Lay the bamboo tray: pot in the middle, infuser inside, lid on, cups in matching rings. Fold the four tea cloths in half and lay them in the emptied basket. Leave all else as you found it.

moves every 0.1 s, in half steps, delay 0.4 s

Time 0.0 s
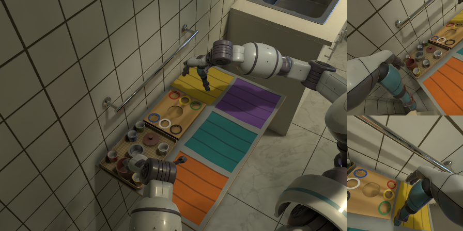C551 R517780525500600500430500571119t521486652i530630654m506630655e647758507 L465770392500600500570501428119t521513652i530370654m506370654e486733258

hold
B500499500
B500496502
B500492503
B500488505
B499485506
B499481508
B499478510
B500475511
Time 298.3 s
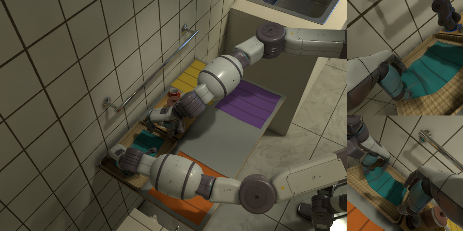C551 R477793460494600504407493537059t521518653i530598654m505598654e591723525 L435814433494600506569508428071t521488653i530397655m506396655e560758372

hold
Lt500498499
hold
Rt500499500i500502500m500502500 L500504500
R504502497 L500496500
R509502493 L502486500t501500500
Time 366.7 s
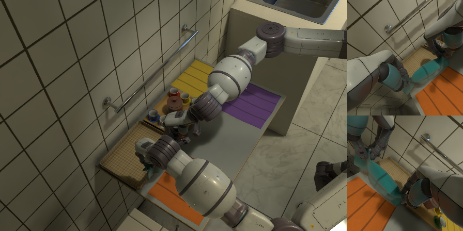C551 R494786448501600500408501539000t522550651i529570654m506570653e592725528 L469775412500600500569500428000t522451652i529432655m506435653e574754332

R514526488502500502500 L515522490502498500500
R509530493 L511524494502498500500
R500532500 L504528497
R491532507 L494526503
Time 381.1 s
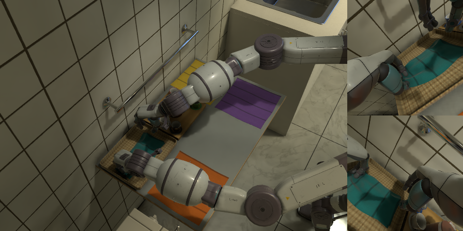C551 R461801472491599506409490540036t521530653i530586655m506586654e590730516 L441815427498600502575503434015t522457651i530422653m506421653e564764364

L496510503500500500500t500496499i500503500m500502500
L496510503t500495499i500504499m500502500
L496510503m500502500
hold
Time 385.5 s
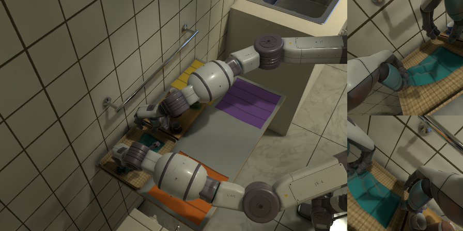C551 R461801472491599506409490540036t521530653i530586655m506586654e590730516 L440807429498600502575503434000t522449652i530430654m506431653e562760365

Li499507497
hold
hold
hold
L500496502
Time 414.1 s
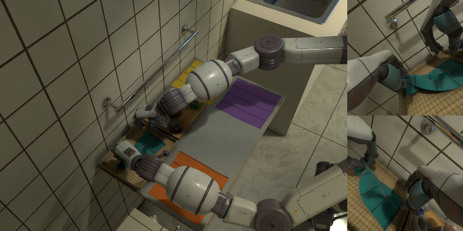C551 R460802471494600503407493537032t521531653i529584655m506584654e589730515 L437801434470592526569540440001t522452652i530430654m505430654e572772355

L506516485495498497500
L508514485495498495500
L510510486495498495500
L512510488495498495500
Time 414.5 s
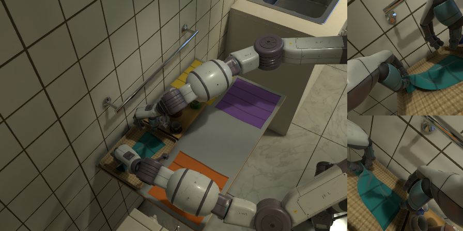C551 R460802471494600503407493537032t521531653i529584655m506584654e590730515 L437805432471592525571538441001t522452652i530430654m505430654e573773355

L511508490497498494500
L507506491497500496500
L505504493497500496500
L503502495
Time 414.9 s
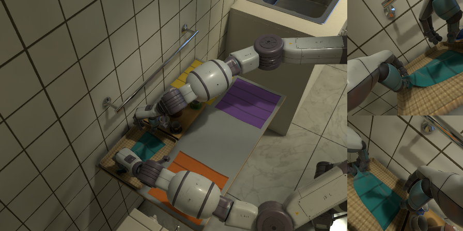C551 R460802472494600503407493537032t521531653i529584655m506584654e589730515 L439808428473594521573534440001t522452652i530430654m505430654e574773353

hold
hold
L500500500
hold
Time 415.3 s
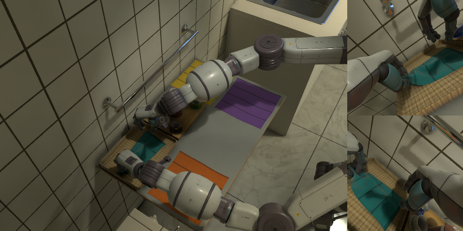C551 R460802471494600503407493537032t521531653i529584655m506584654e590730515 L441809427476595520574531440001t522452652i530430654m505430654e574773352

Rt500501500i500499500m500499500
R503502495 L498500502
R507506491498502498500t500503500i500498500 L498500502500500502500
R512510488t500503500 L497500505
R518510483500502498500t500507499i500496499m500498500 L495502505503500504500
R521512481499502496500t500502500i500498500m500497500 L495500509
R521512481497502496500t500502500i500498500m500499500 L495502507503500504500
R519514481497502496500t500505498i500496499m500498499 L493502507503500504500
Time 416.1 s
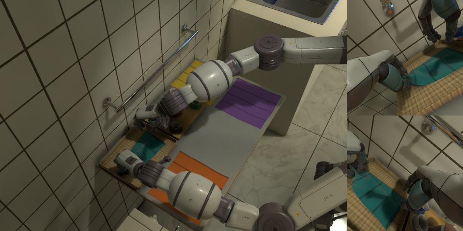C551 R461802471494600503407493537031t522532653i529583655m506583654e590731515 L441809427476595520574531440001t522452652i530430654m505430654e574773352

R520518483499502496500t500501500i500498500m500498500 L495506507503500504500
R519522481499502496500t500503500i500498500m500499500 L495506509
R516524485497502496500t500506499i500496499m500498500 L497508507502500502500
R512526488497502496500t500499500i501500500m500499500 L497508505
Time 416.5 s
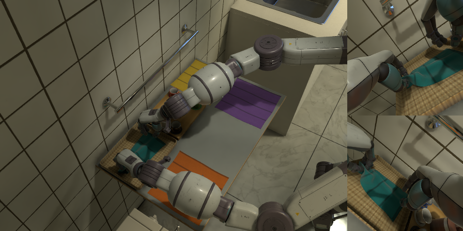C551 R465805467496600501408496539023t522537653i529580655m506581654e590732516 L439809428474594521573534441001t522452652i530430654m505430654e574774353

R509526493499502496500t500497501 L496510503500500502500
R505522495i500503501e503518491 L496508503
R502518498 L498508500
R500514500
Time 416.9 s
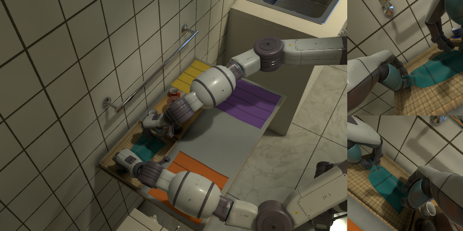C551 R469809463499600500408499540017t522541653i529577654m506579654e590734515 L438811430472593523572536441001t522452652i530430654m505430654e574775354

R500508500 L500502502
R500504500
hold
hold
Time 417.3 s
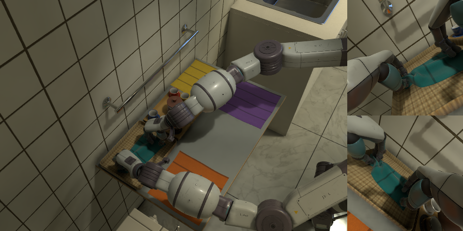C551 R471814462500600500409500541020t522538653i530578654m506579654e591737514 L437813430471593523572537442001t522452652i530430654m505430654e574775356

hold
hold
hold
L500498500
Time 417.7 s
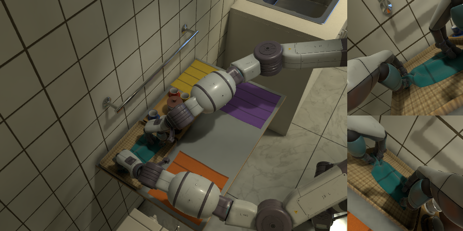C551 R471815462500600500409500541020t522538654i530578655m506579654e591738513 L438813430471593523572537441001t522452652i530430654m505430654e574775356

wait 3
L500502500
R500502500 L498504502
R500504500 L498506502
R500504500 L498506502
R500504500 L498508502
hold
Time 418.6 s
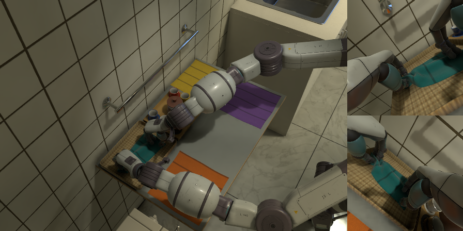C551 R471815462500600500409500541020t522538654i530578655m506579654e591738513 L437813430471593523572537441001t522452652i530430654m505430654e574775356

L498504500
hold
hold
hold
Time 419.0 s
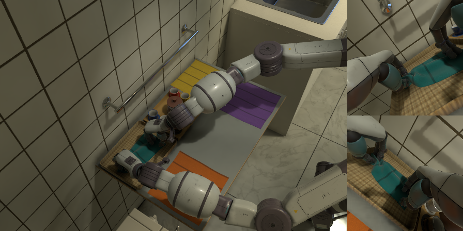C551 R471816462500600500409500541020t522538653i530578655m506579654e591738513 L437814431471593523572537442001t522452652i530430654m505430654e574776356

R500502500t500499499
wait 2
Rt499499500
Rt500501500i500499500
Rt500505499i500496499m500499500
Rt501509498i500494498m500497499
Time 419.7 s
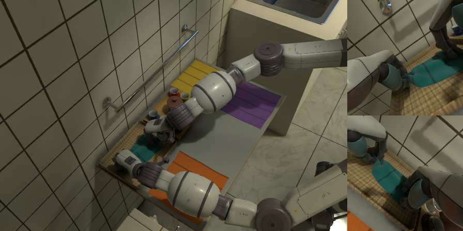C551 R471816462500600500409500541020t522538653i530578655m506579654e591738513 L437813431471593523572537441001t522452652i530430654m505430654e574775357

Ri500494498
hold
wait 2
Rm500499500
Rt500499501i500501501m500500501 L502504498
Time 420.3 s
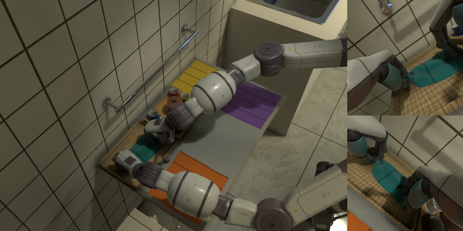C551 R471816462500600500409500541009t522545651i530573653m506576653e591738513 L437813431471593523572537441001t522452652i530430654m505430654e574775357

Rt499494502i500505502m500502501 L503504495
R500502502t499491502i500507502m500504501 L507506493
R500502502500502500500t499491502i500507501m500504501 L511506490500500498500
R501504504m500504501 L513506490
Rt500496501 L512508488498500498500
R501504504t500496501m500503501 L512510488
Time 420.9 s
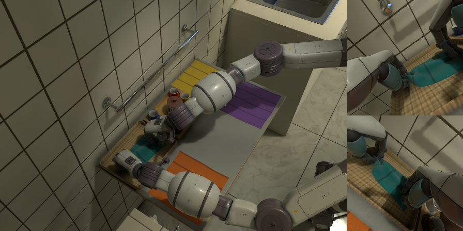C551 R471816462500600500409500541009t522545651i530573654m506576654e591738513 L437814431471593523572537442001t522451652i530430654m505430654e574776356

R501504504500502500500 L512510488499500496500
R501504506 L512510486499500496500
R501504506 L512510486497500496500
R501504506 L510510486497500494500
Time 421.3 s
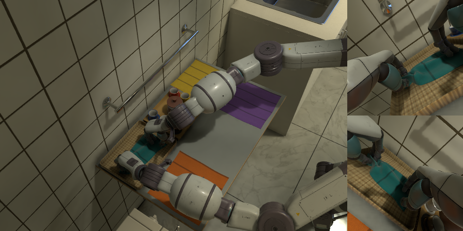C551 R471816462500600500409500542021t521538653i530580654m506579654e591738514 L440814429471593523572536441001t522451652i530430654m505430654e576776353

R501504506500502500500t500497500m499502500 L510510484497500494500
R501504506 L510512484495500497500
R501504506 L510512484495500497500
R501504504m500501501 L508510489497500496500
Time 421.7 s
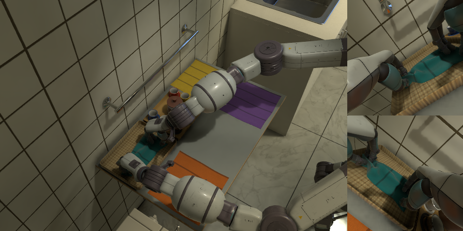C551 R471816463500600500409500542023t521536653i530580655m506580654e591738514 L443814426473594522573535441000t522450651i530429654m505430654e577776350

R501504504500502500500m500502501 L506510489497500496500
Rt500504500i500498500m501499500 L505510491
Rt500508498i500496499m500498499 L503510493
Ri500495499m500497499 L501510494500500498500
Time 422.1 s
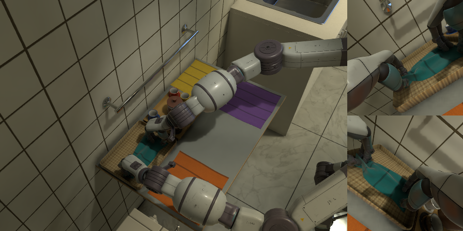C551 R472816464500600500410500543025t521535653i530580655m505581654e591738515 L445814424475595520574532440000t523450651i530429654m505430654e578776347

Rt500505499i500497499
R498502500t500501500i500499500
Rt500498501i500501500
hold
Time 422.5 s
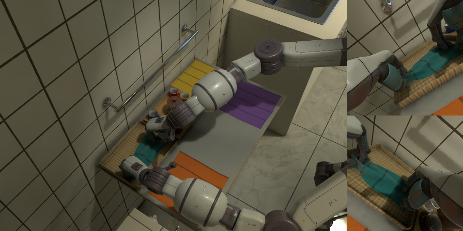C551 R472816464500600499410500544023t522536653i530579654m506581655e591738516 L446814422476595519574531440000t523450651i530429654m505430654e579776346

R498500500
R500492498t500498501i500501501
R499482496500498500500i500501501
R497470492502496500500t500497501i500502501m500501501
R494468489502490500500t500497500i500503500
R494476485500484500500i500502500
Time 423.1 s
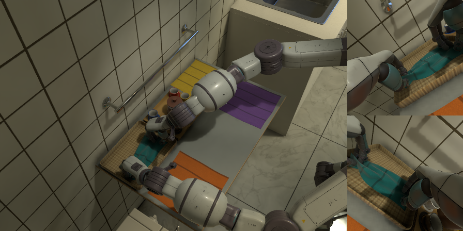C551 R472816465500600500410500544016t522541652i530576654m506579654e591738516 L446814422476595519574530440000t523450651i530429654m505430654e579776346

R495490491500488500500 L500510498
hold
hold
L498502500500500500500
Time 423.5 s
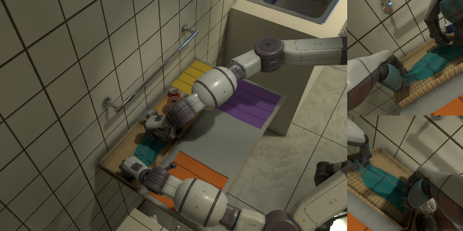C551 R472810463500600500409500540021t521538653i530578655m506579655e591735517 L446814422476595519574530440000t523450651i530429654m505430654e579776346

hold
hold
hold
hold
R497498494500494500500t500499500i500501500m500501500
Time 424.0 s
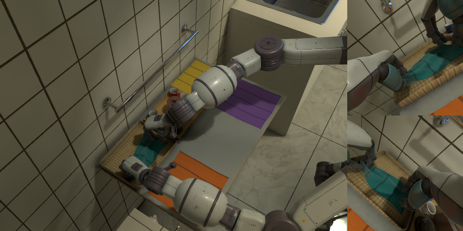C551 R471809462500600500407499535023t521536653i530579655m506580655e591734517 L446814422476595519574530440000t523450651i530429654m505430654e579776346

R495496491500488500500t500498500i500502500m500502500
R492494485500480502500t500496500i500504500m500504500
R491494479500474502500t500498500i500501500m500501500
R488492475501470504500t500496500i500504500m500504500
R486492474499470504500t500499500i500501500m500501500
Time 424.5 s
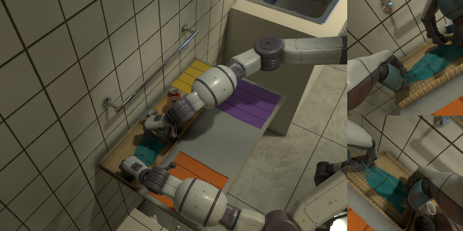C551 R471809462500600501406499534023t521536653i530580655m506580655e591734517 L446814422476595519574530440000t523450651i530429654m505430654e578776346

R483496470498470502500t500496500i500505500m500505500
R481500464498472502500t500499500i500501500m500501500
R478506461498476502500t500496500i500504500m500504500
R476510461500480502500t501496500i500503500m500503500
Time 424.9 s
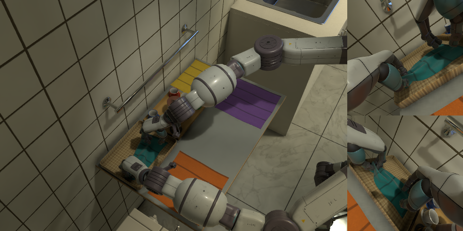C551 R469807457498600501401498516029t521533653i530582655m506583655e591733517 L446814422476595519574530440000t523450651i530429654m505430654e578776346

R476516463500482502500
R479522471498486502500
R487526484t500499500
R495526493
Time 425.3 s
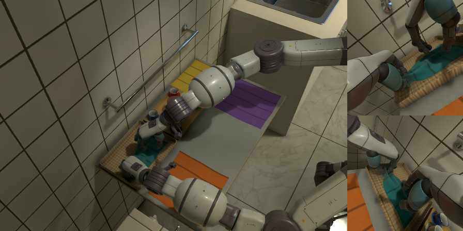C551 R465807450496600500400496496035t521530653i530586655m506586655e590734512 L446814422476595519574530440000t523450651i530429654m505430654e578776346

R497520496500500502500
R498514498
hold
R500504500
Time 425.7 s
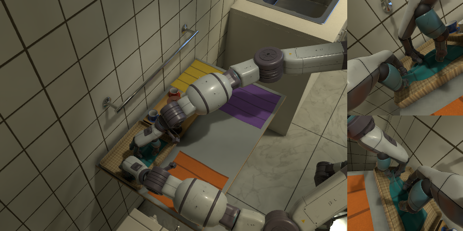C551 R461811444496600499401496486041t522527653i530589655m505589655e589737502 L446814422476595519574530440000t523450651i530429654m505430654e578776346

hold
hold
hold
hold
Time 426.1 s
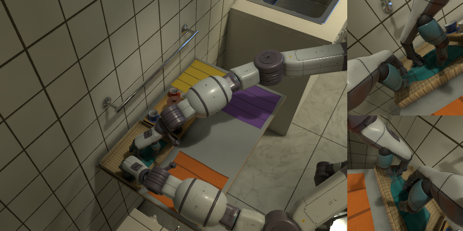C551 R461814443495600499401495486042t522527653i530589655m505589655e589738500 L446814422476595519574530440000t523450651i530429654m505430654e578776346

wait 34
R498504500
R496508501
R496512499
R496510499
hold
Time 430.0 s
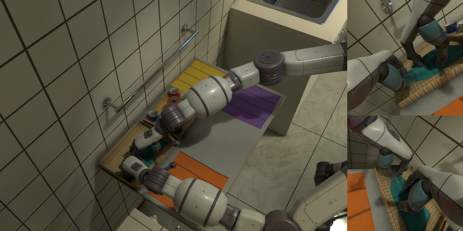C551 R461814443495600499401495486042t522527653i530589655m505589655e589739500 L446814422476595519574530440000t523450651i530429654m505430654e578776346

Ri500501500
hold
hold
hold
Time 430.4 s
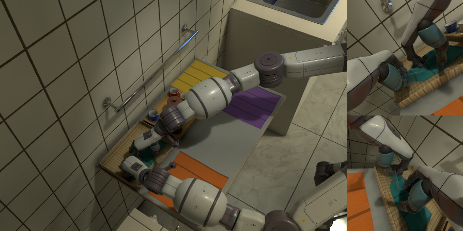C551 R460815443495600499401495486042t521526653i530589655m505589655e589739498 L446814422476595519574530440000t523450651i530429654m505430654e578776346

R498506500
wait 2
R500504500t500501501
hold
R498506500
hold
Rt500501500
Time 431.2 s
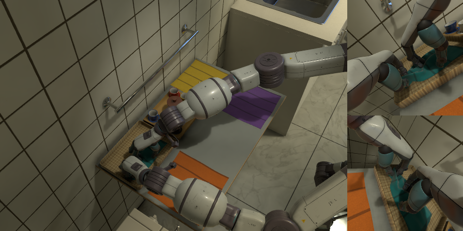C551 R460815443495600499401495486042t521526653i530589655m505589655e589739498 L446814422476595519574530440000t523450651i530429654m505430654e579776346

hold
hold
Rt500501499
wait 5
R500500500i500499500m500499500 L500500500
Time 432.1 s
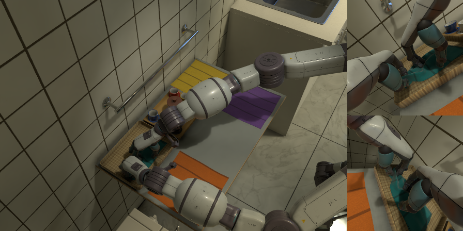C551 R460815443495600499401495486042t521527653i530589655m505589655e589739497 L446814422476595519574530440000t523450651i530429654m505430654e578776346

R500494502t500502500 L498496500
R500486502t501506499i500496499m500497499 L498490500500502498500
R504476501t501507499i500496499 L498482500
R506472501t500499500i500501500m500501500 L498476502498504498500
R509472503500502502500i500502501 L497476505498504498500
R508478501t499495501 L497478507498504498500
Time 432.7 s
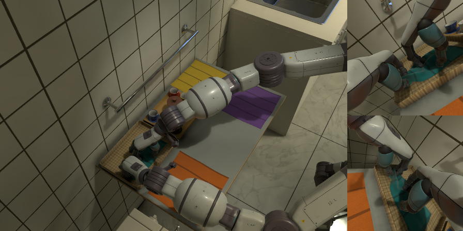C551 R460814443495600499401495486040t521528653i530588654m505588655e589739499 L446813422477595519574530440001t523451651i530429654m505430654e578776346

hold
R502500500
hold
hold
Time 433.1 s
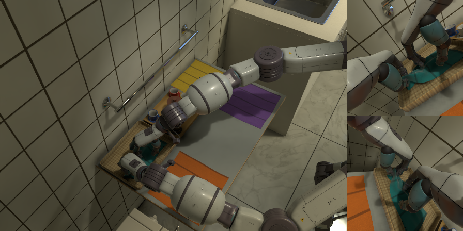C551 R461809443494600500401494487038t522529653i530588654m505588654e589736503 L445809423478596519573528438001t523451651i530429654m505430654e577773347

R498500498t500501500i500499500m500499500
R493502497500502502500t500502500i500498500 L500498500500502500500
R487504496500504502500t501506499i500496499m500498499
R485506494498506502500t500501500i500499500m500499500 L500498500500502500500
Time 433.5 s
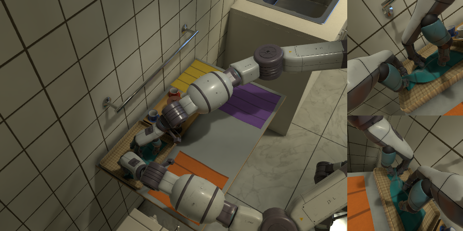C551 R462808444494600500401494487040t521527653i530588655m505589655e589735505 L445808423479596518573528437001t523451651i530429654m505430654e576772347

R485508492499506504500t500504500i500498500m500498500 L500498500500504500500
R489514492501504504500t500499500i500501500m500500501 L498498500500504500500
R493518495501504504500t500499500m500499500 L498498500500504500500
R495518497i500501500 L500498500
